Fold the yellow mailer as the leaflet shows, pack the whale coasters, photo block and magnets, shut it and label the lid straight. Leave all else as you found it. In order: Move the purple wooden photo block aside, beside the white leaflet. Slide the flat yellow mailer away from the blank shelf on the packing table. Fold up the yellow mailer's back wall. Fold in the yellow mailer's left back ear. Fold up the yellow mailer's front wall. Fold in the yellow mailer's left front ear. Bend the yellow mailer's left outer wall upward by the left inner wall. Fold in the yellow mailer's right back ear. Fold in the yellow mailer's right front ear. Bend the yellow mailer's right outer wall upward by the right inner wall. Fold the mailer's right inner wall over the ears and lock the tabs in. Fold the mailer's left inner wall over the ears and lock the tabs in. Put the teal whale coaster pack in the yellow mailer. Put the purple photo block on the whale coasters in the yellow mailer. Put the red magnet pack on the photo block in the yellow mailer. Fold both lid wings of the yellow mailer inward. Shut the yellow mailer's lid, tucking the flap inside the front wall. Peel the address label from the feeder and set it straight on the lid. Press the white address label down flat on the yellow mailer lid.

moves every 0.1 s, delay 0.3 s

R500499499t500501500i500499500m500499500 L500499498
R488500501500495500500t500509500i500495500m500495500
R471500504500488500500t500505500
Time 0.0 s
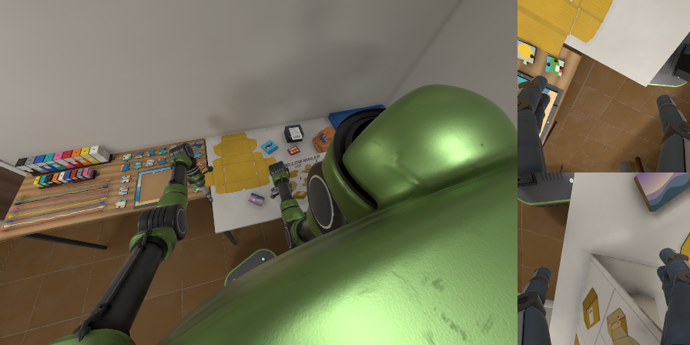C560 R531740347500600500440500580126t500425646i512574647m488574647e534657280 L427707347500600500560500420126t500575645i512426647m488426647e432625280

R455501506500482500500t500504500i500496500m500496500
R449501508500479500500t500504500i500496500m500496500
R447501508500479500500t500504500i500496500m500496500
R448501508501479500500t500502500i500499500m500499500
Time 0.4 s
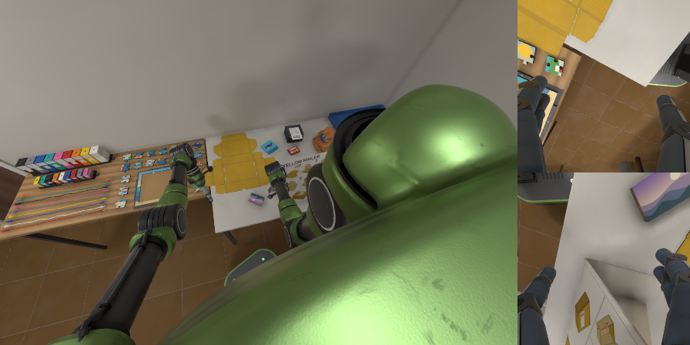C560 R525740348500600500434500575120t500431646i512569647m488569647e534657281 L427707347500600500560500420126t500575645i512426647m488426647e432625280

R448501507500479501500t500509501i500493501m500493501
R448500507500479501500t500502500i500499500m500499500
R459500506500483501500t500508501i500494501m500494501
R477499503t500496499i500502499m500502499
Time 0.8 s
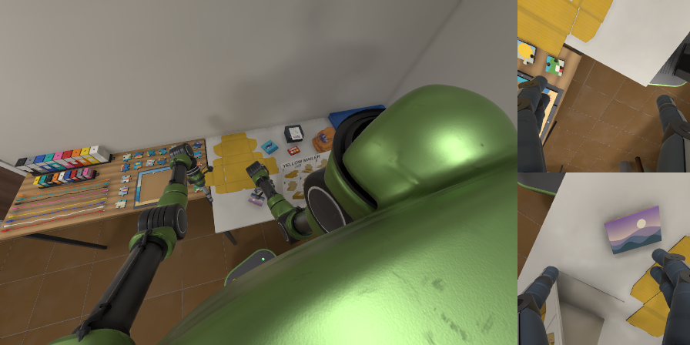C560 R507741351501600500416501555113t500435646i512565647m488565647e530657287 L427708347500600500560500420126t500575645i512426647m488426647e433625280

hold
R499499499
hold
hold
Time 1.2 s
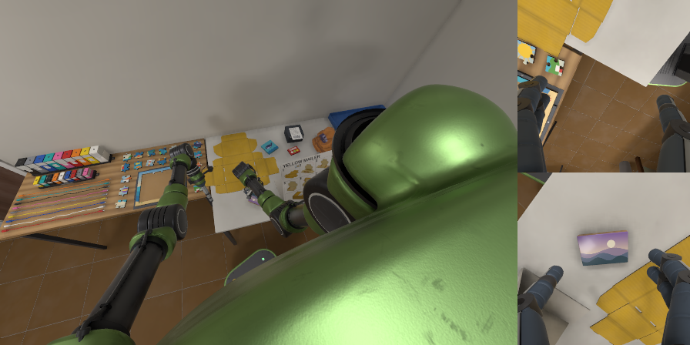C560 R494741353501600500408501539106t500439646i512562647m488562647e524655293 L427708347500600500560500420126t500575645i512426647m488426647e433625280

hold
hold
R500499498
hold
hold
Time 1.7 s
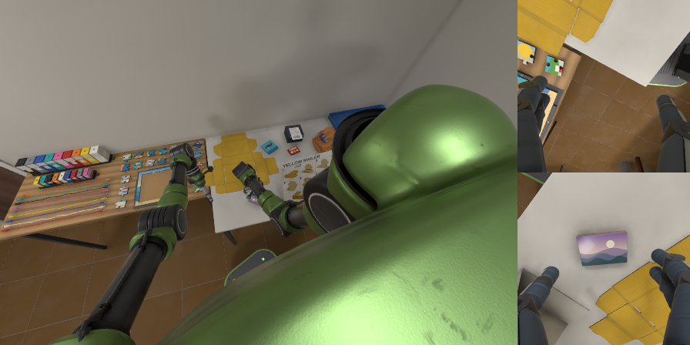C560 R494741353500600500408500539111t500435646i512564647m488564647e523655293 L427708347500600500560500420126t500575645i512426647m488426647e433625280

hold
R500516498t500501500
R500532498t500505501i500496501m500496501
R500542498500499500500t500502500i500497500m500497500
R500539499t500505501i500496501m500496501
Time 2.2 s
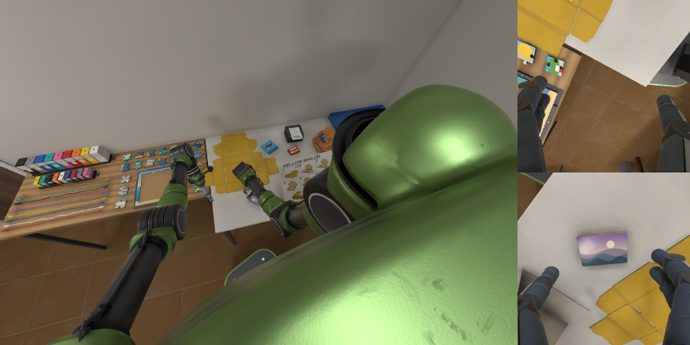C560 R494741353500600500408500539111t500435646i512564647m488564647e524655293 L427707347500600500560500420126t500575645i512426647m488426647e433625280

R501532499t500500499i500499499m500499499
R501523499t500504500i500497500m500497500
R501513499t500498499i500501499m500501499
Ri500501500m500501500
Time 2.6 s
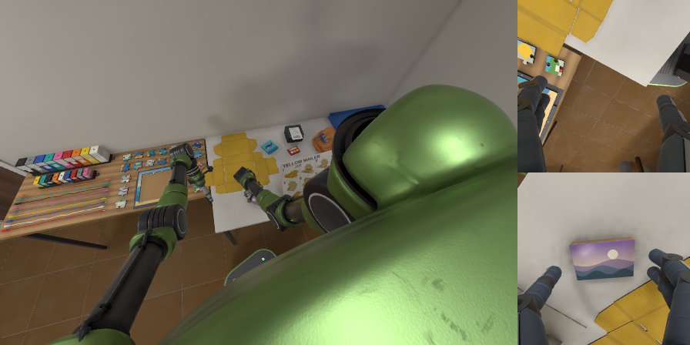C560 R494754353500600500408500538105t500439646i512561647m488561647e519653299 L427708347500600500560500420126t500575645i512426647m488426647e433625280

hold
hold
hold
Rt500505500i500496500m500496500
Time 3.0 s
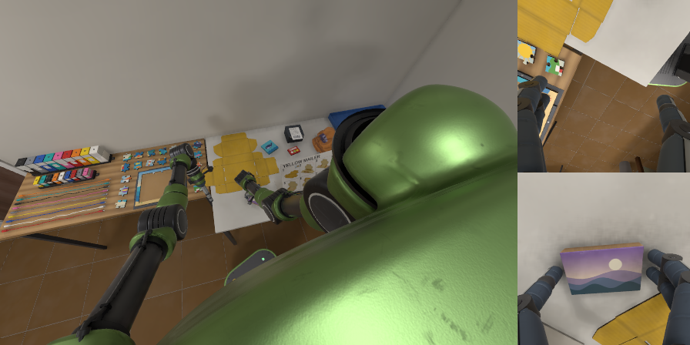C560 R494761353500600500407500538104t500439646i512560647m488560647e516651303 L427708347500600500560500420126t500575645i512426647m488426647e433625280

Ri500495500m500495500
Rt500506500
Rt500506500i500495500m500495500
Rt500506500i500495500m500495500
Rt500506500i500495500m500495500
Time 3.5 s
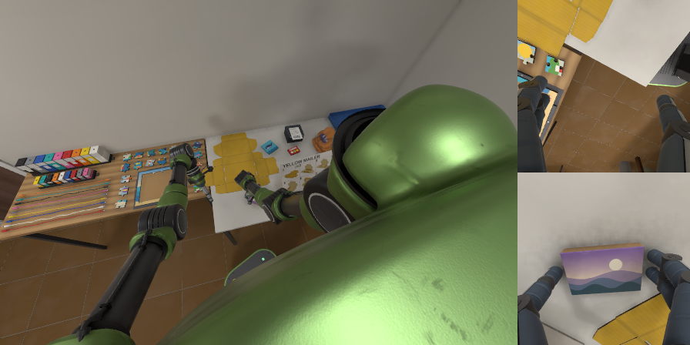C560 R494761353500600500408500538100t500441645i512558647m488558647e516651303 L427708347500600500560500420126t500575645i512426647m488426647e433625280

Rt500506500i500495500m500495500
Rt500501500i500499500m500495500
Rt500504500i500497500m500498500
Rt500507501i500495501m500495501
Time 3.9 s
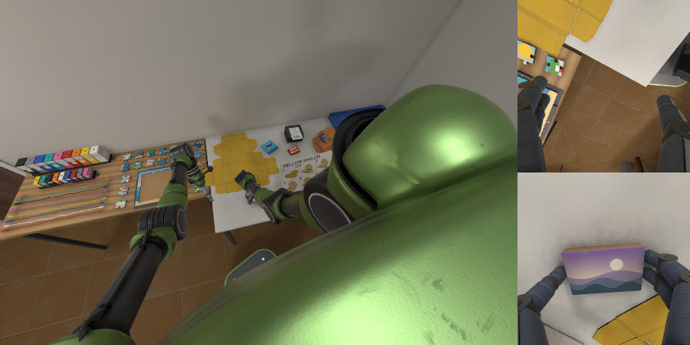C560 R494761353500600500408500538087t500448645i512553646m488553646e516651303 L427708347500600500560500420126t500575645i512426647m488426647e433625280

Rt500511501i500492501m500493501
Rt500510500
Rt500510500i500492500m500492500
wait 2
R503484496
R508470492499499500500
R523469480498497501500
R537476469496494501500
R548485460495493502500
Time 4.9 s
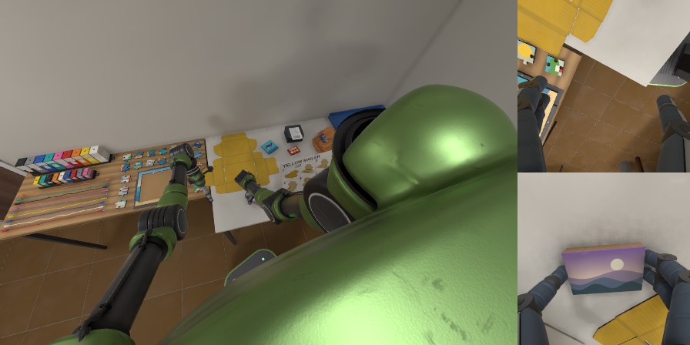C560 R494760353500600500408500538085t500450645i512552647m488552647e517652302 L427708347500600500560500420126t500575645i512426647m488426647e433625280

R551488460494492502500
R554492465494492502500
R557493473495492501500
R561496482496492500500
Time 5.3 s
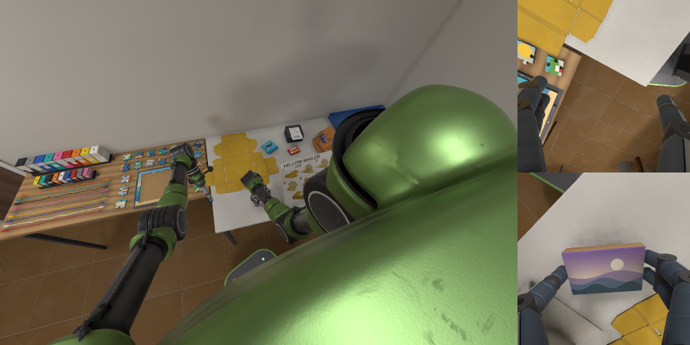C560 R505750344499600496405500533085t500450645i512552647m488552647e530657285 L427707347500600500560500420126t500575645i512426647m488426647e433625280

R563497491497491500500
R564499499498490500500
R564500504500488500500
R564502510503485499500
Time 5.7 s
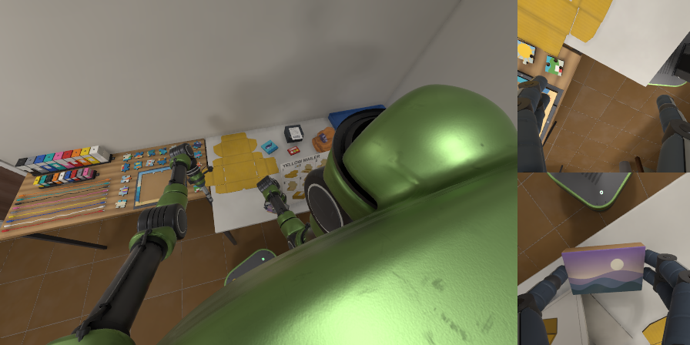C560 R525748334497599489403499523085t500450645i512552647m488552647e537657270 L427707347500600500560500420126t500575645i512426647m488426647e432625281

R563502514505482499500
R562502518507480499500
R561503519507479499500
R560504520508478499500
